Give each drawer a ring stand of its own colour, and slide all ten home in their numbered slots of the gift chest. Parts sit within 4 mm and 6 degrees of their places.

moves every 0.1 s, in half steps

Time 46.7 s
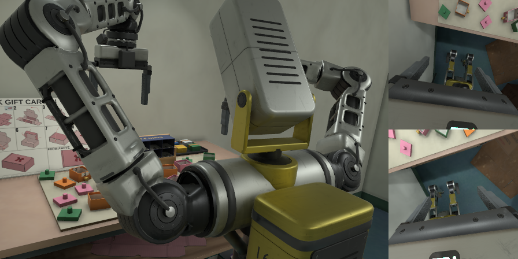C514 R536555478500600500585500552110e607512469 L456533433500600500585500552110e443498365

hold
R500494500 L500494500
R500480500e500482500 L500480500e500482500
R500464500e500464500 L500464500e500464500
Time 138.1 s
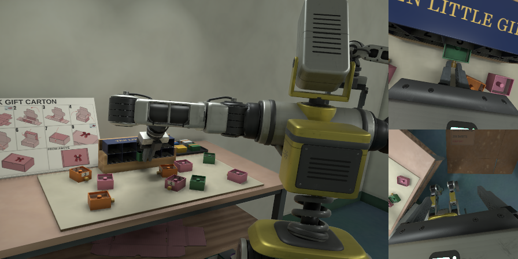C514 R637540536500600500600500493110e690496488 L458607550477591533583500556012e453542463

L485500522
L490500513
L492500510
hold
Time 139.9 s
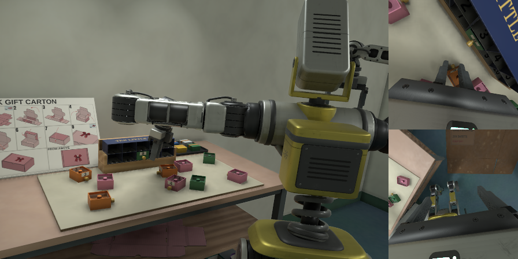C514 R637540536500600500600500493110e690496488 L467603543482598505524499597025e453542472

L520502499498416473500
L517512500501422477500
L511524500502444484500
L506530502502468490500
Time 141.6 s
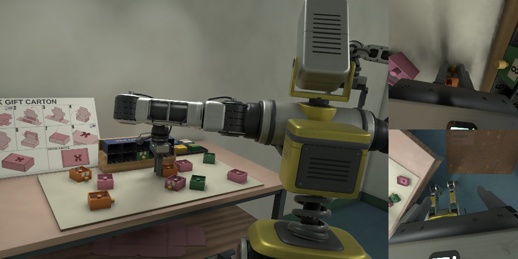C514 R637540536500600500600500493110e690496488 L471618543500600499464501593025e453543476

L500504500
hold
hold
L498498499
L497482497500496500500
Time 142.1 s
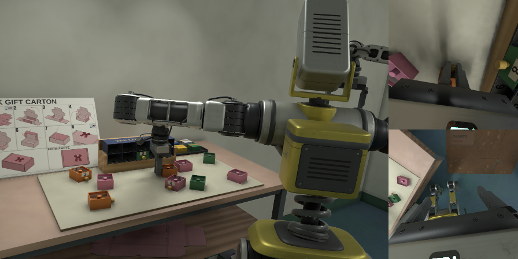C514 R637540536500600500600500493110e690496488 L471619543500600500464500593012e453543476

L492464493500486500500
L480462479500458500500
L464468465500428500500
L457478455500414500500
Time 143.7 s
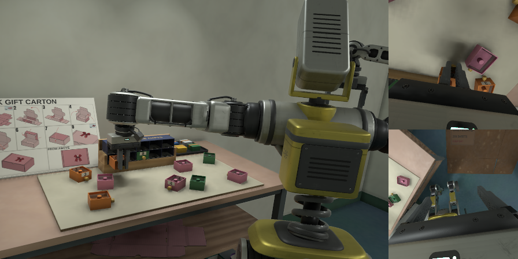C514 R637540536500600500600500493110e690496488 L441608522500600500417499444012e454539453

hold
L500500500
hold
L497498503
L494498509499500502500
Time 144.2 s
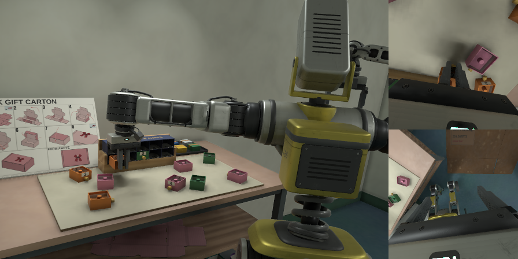C514 R637540536500600500600500493110e690496488 L441608523500600500417500444012e454539453

L494500510
L494500509
L494500509
L494500510
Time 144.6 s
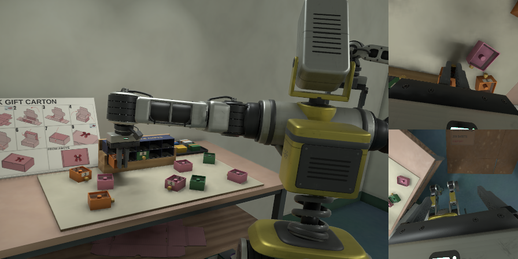C514 R637540536500600500600500493110e690496488 L439608525499600499417499444012e454539456

L494500509
hold
hold
hold
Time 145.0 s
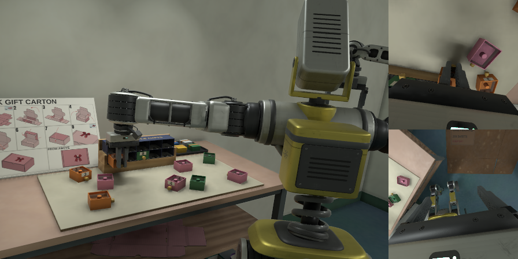C514 R637540536500600500600500493110e690496488 L439608526499600499417499444012e454539457

L492500514
L482500529
L476500540
L472500543
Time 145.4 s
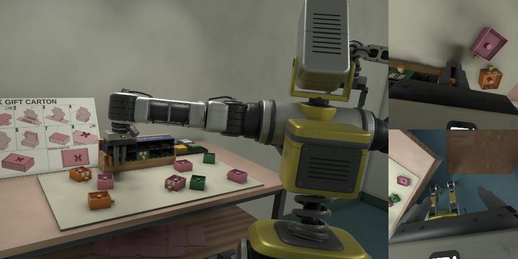C514 R637540536500600500600500493110e690496488 L435608532500600499417499444012e453540463

L478500534500500500500
L485500522
L490500513
L492500510
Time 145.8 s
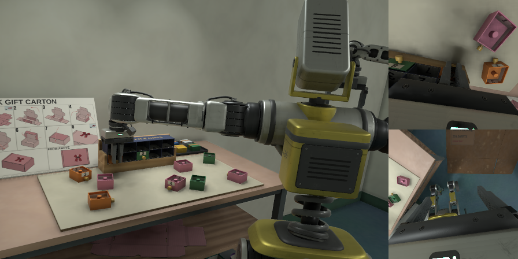C514 R637540536500600500600500493110e690496488 L432608537500600499417499444012e453541469

hold
L499500502500500500513
hold
hold
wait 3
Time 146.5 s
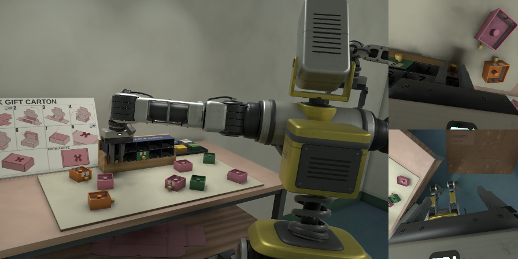C514 R637540536500600500600500493110e690496488 L431608537500600499417499444025e453541470

L508498480500502500500
L512496458500506500500
L488490431500524500500e502494434
L463488419501540498500
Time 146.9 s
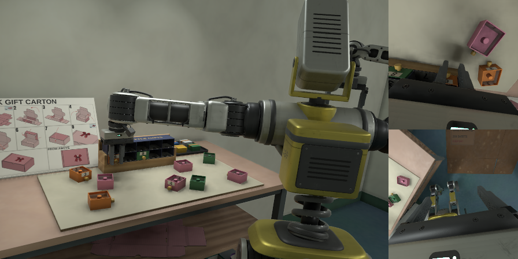C514 R637540536500600500600500493110e690496488 L431607529499600499413499451025e453540461

L459500435501536498500
L472512461500524500500
L487512484500512500500
hold
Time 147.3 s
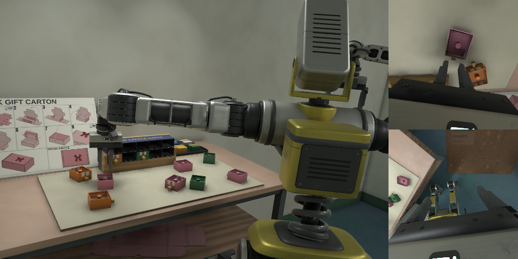C514 R637540536500600500600500493110e690496488 L425608519500600500405500469025e454539454

hold
hold
L499514502
L499528502
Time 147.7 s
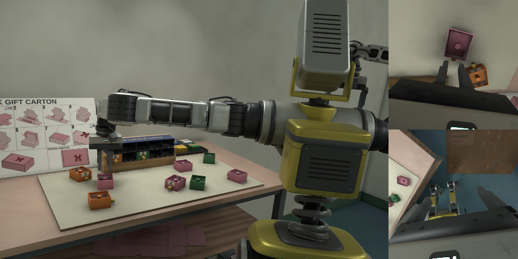C514 R637540536500600500600500493110e690496488 L425610519500600500405500469025e454539455

L500538500
L501542498
L500534500
L499522502
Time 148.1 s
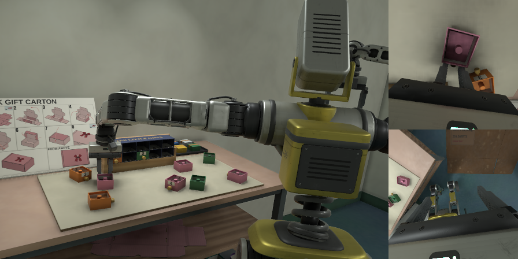C514 R637540536500600500600500493110e690496488 L425618519500600500405500469025e454540457

L500512500
L500506500500500500475
hold
L500502500
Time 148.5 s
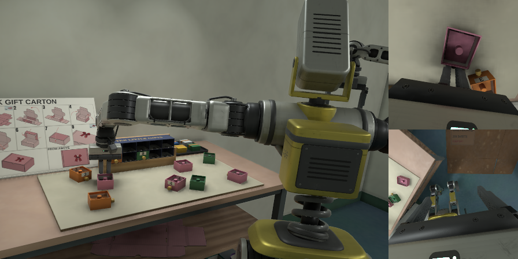C514 R637540536500600500600500493110e690496488 L425619519500600500405500469012e454540458

hold
L500498500
L500486500500504500500
L503470499500512500500
L511466500500538500500e502502484
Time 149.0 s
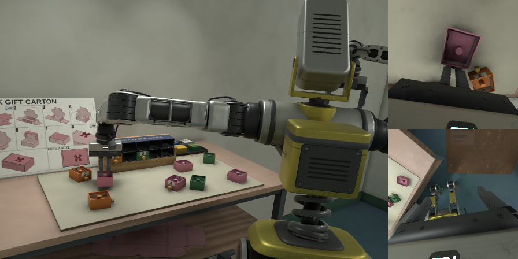C514 R637540536500600500600500493110e690496488 L426615519500600500403500476012e454539457

L518470498500566500500e503504482
L518476498500578500500
L518478498501582498500
L520482497498582499500
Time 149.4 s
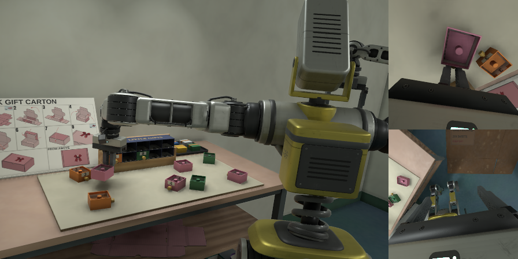C514 R637540536500600500600500493110e690496488 L429609519500600500406500534012e454539453

L520482499500582500500
L519484501500584500500e502504490
L518484498500584500500
L518484498498582499500
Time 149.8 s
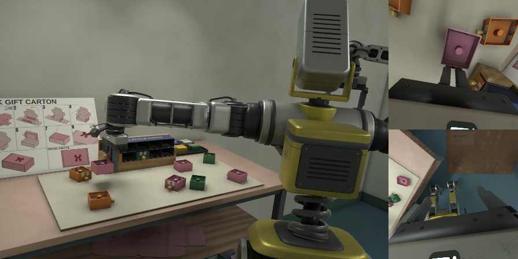C514 R637540536500600500600500493110e690497488 L434606519499600500443500582012e455539451

L517484500498582499500
L518486503500582500500
L518486503501582498500e501506492
L516486502501584498500
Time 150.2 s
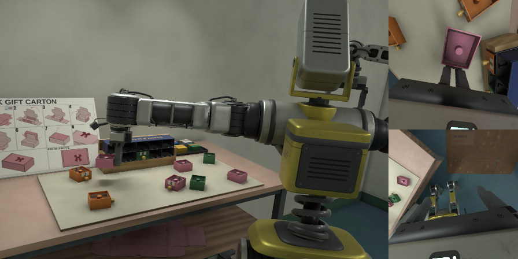C514 R637540536500600500600500493110e690496488 L438602519500600500501500600012e455539450

L516486504500584500500
L516488504499582502500
L514486508500582500500
L511488511500580500500e498508506
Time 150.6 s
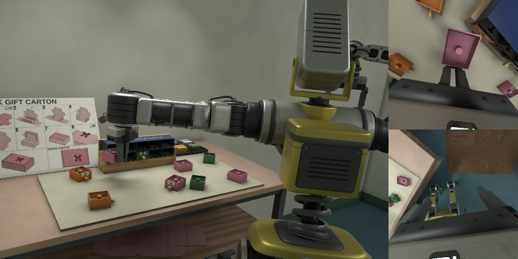C514 R637540536500600500600500493110e690496488 L441600520500600500559500581012e455538450

L508490514500572500500
L502492518500552500500
L496494516498532499500
L496498509500514500500
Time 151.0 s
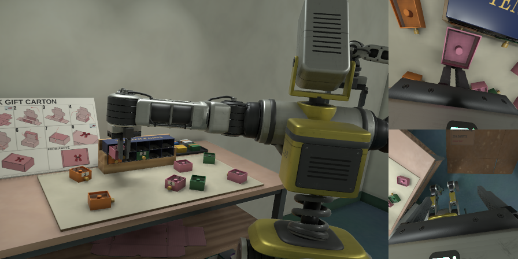C514 R637540536500600500600500493110e690496488 L441598524500600500582500557012e454539453

L499500504
hold
L500500500500500500500
L499500502
L496500505
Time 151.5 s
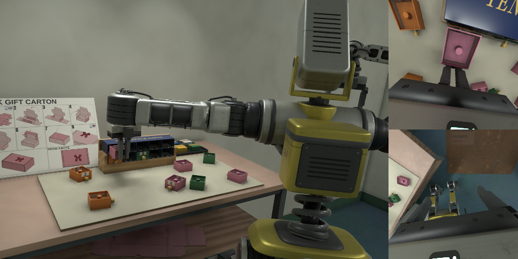C514 R637540536500600500600500493110e690496488 L441598524500600500583500556012e454539453

L494500509
L494500509
L494500509
L494500510
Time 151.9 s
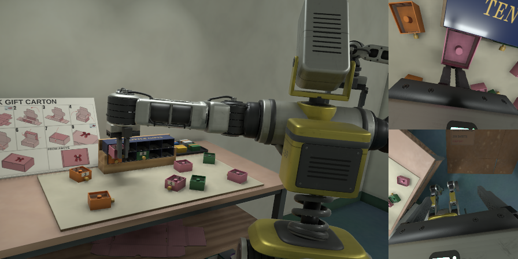C514 R637540536500600500600500493110e690496488 L439598526500600500583500556012e454540455

L494500510
L494500509
hold
L500500500
hold
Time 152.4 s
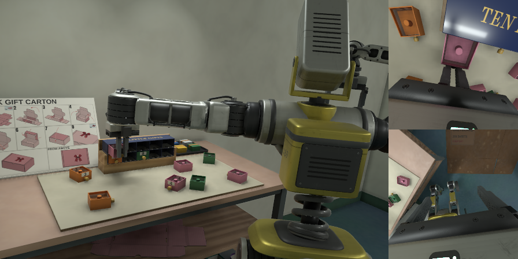C514 R637540536500600500600500493110e690496488 L438598527500600500583500556012e454540457

hold
L494500509
L485500522
L478500534
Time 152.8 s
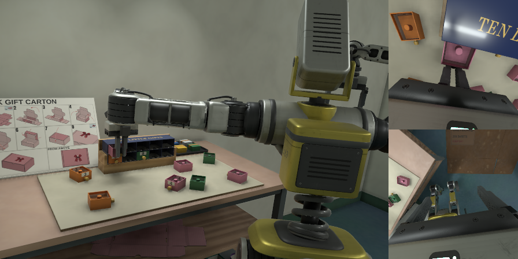C514 R637540536500600500600500493110e690496488 L436598530500600500583500556012e453540459

L473500541502500501500
L475500537
L483500528
L489500517
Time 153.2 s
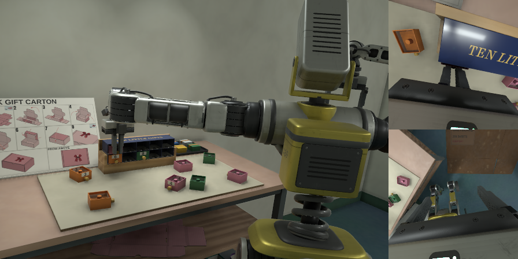C514 R637540536500600500600500493110e690496488 L432598537500600501583500556012e453541467

L491500512
hold
L499500504500502500513
hold
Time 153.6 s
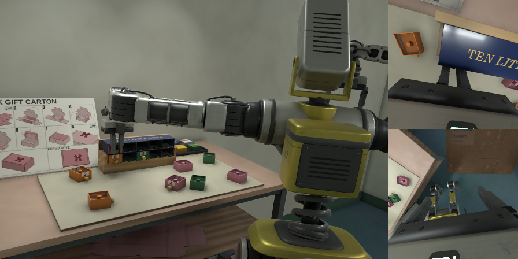C514 R637540536500600500600500493110e690496488 L431598538500600500583500555025e453541469

hold
hold
hold
hold
L508500484
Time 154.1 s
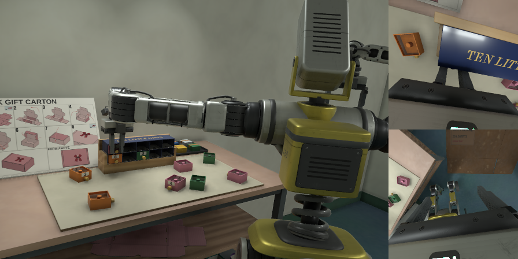C514 R637540536500600500600500493110e690496488 L431598538500600501583500555025e453541469

L516500463502498501500
L503498437510490506500e506494414
L480498419520482514500e515494386
L447500421526476521500e524496385
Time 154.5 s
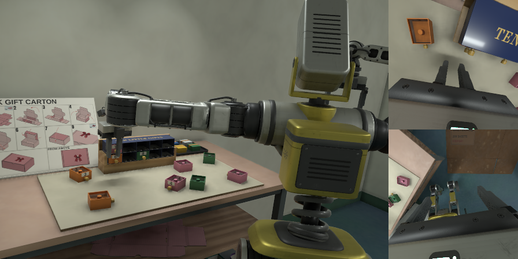C514 R637540536500600500600500493110e690497488 L429598524492599510578500563025e454540453

L422508437529472524500e526500407
L412524455528472526500
L420536469523476524500
L447538481513484516500
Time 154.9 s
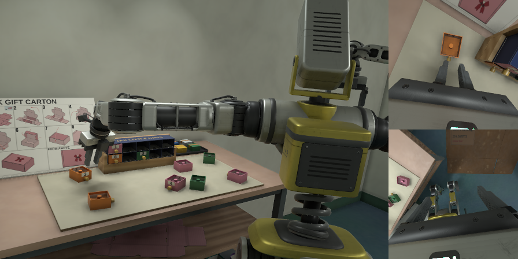C514 R637540536500600500600500493110e690496488 L412604515471593525564500576025e459540438

L475534492507494509500
L492520499
L498506499
hold
hold
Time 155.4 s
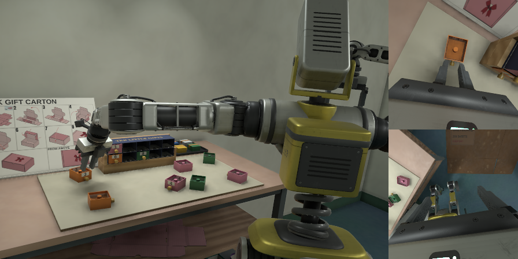C514 R637540536500600500600500493110e690496488 L411607514469591526564500577025e459540437

L500514500498498499500
L500528500
L500540500
L500542500
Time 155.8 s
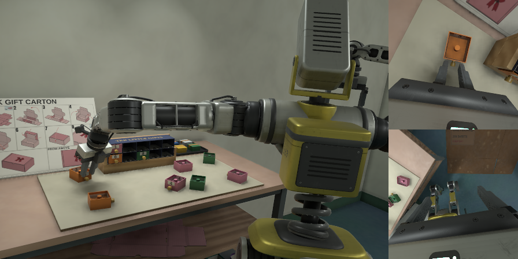C514 R637540536500600500600500493110e690496488 L410614514469592525563500578025e459540439

L500534500
L500522500
L500512500
L500506500500500500475
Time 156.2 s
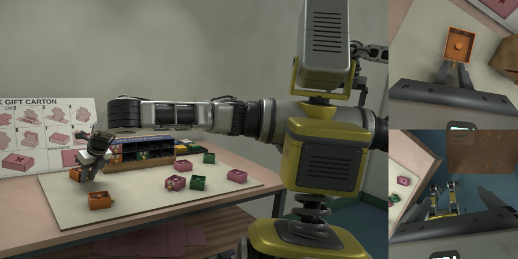C514 R637540536500600500600500493110e690496488 L411618514469592525563500578025e458541441

hold
hold
hold
L502498501
L504482500e504504489
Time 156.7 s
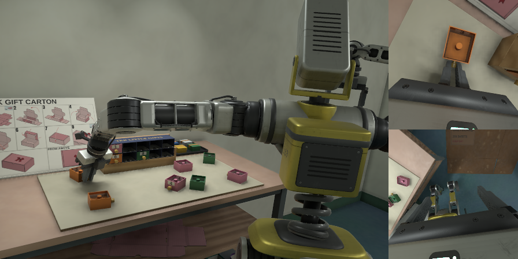C514 R637540536500600500600500493110e690496488 L411618514469592525563500578012e458541441

L512464496
L547454490500506500500
L584452488500510500500e524484449
L607456495500512500500e525488452
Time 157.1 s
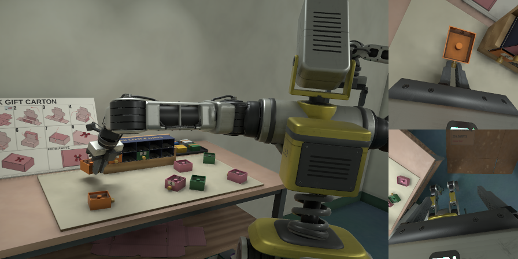C514 R637540536500600500600500493110e690496488 L423608513469591527567500575012e461539433

L617464507500514500500e519488469
L620472521500516500500e508490486
L618474533500516500500e496498505
L611478550499518497500e480502535
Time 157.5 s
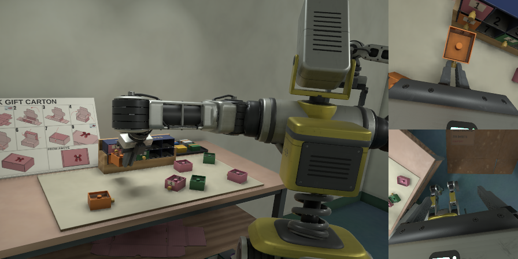C514 R637540536500600500600500493110e690495488 L449602518472591531575500566012e463537430

L603482566499518497500e468508560
L584482582500516500500e461508588
L563486587500514500500e464510598
L534492573501510498500e476512579
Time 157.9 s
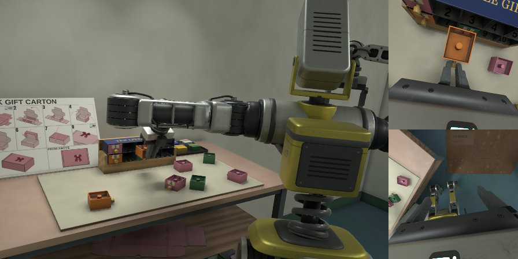C514 R637540536500600500600500493110e690496488 L465598535477591533582500557012e456539447

L508496550501506498500e490506554
L497498525
hold
hold
L500500500
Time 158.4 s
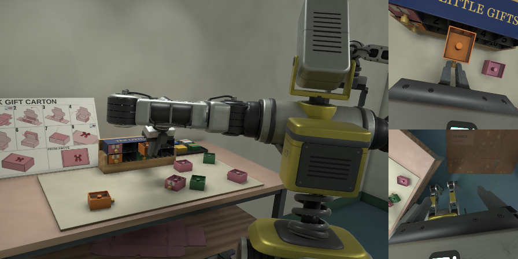C514 R637540536500600500600500493110e690496488 L465598540478592534583500556012e454540454

hold
L497500503
L495500507
L494500510
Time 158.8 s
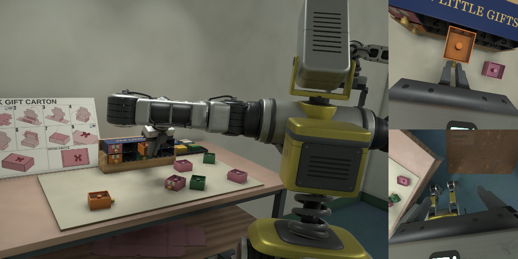C514 R637540536500600500600500493110e690496488 L464598541478592533583500556012e454540454

L494500510
L494500510
L494500509
L495500507
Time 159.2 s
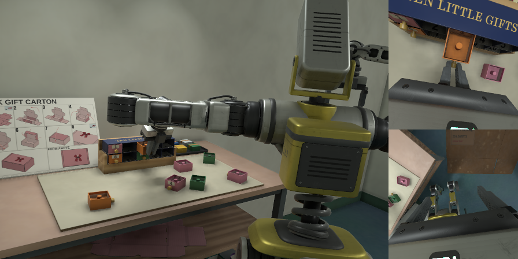C514 R637540536500600500600500493110e690496488 L463598543478592533583500556012e454540456

hold
hold
L499498502
L490500513
L482500529
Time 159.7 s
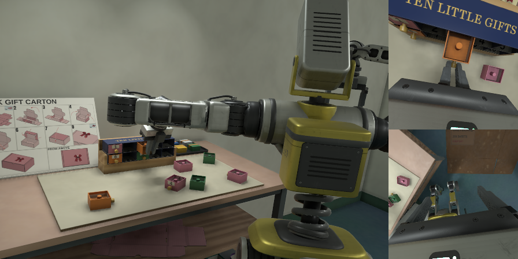C514 R637540536500600500600500493110e690496488 L462598545478592533583500556012e454540457

L476500540
L473500541
L479500532
L485500522
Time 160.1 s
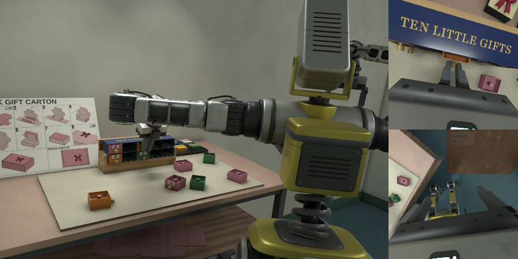C514 R637540536500600500600500493110e690496488 L457598553478592533583500556012e453540464

L490498513
L494498510
hold
L497500501499500502513
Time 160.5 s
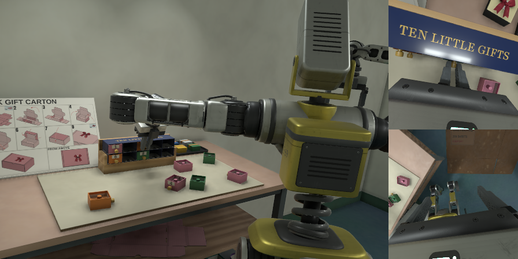C514 R637540536500600500600500493110e690496488 L455598555478592533583500556012e453541466

L497500501
hold
hold
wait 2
L510500485
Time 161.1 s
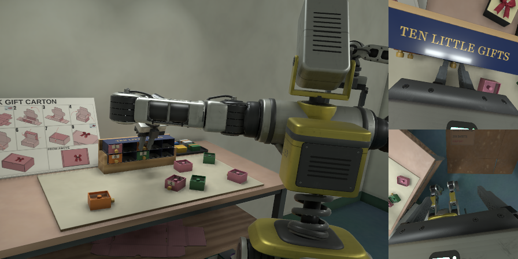C514 R637540536500600500600500493110e690496488 L455598555477592533583501556025e453541466

L521500468499494497500
L534502447492470493500
L543506433484446485500
L543508433481430477500
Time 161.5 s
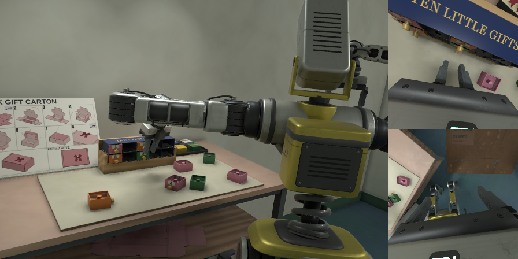C514 R637540536500600500600500493110e690496488 L462598545476594523570500572025e453540463

L540508436480424473500
L539508440484422470500e498504495
L537508444488422470500e500506483
L534508447495422470500e503504465
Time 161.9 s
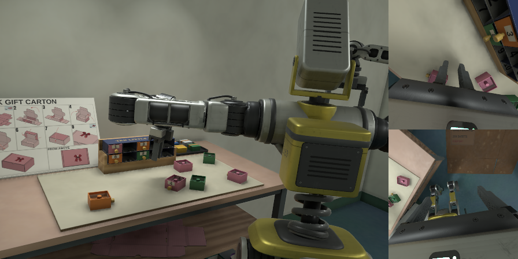C514 R637540536500600500600500493110e690496488 L470600532491600502519500598025e453541462

L533510449499422470500e506502446
L532510450504424467500e512502432
L532510452508424469500e518502417
L532512452512422470500e528502401
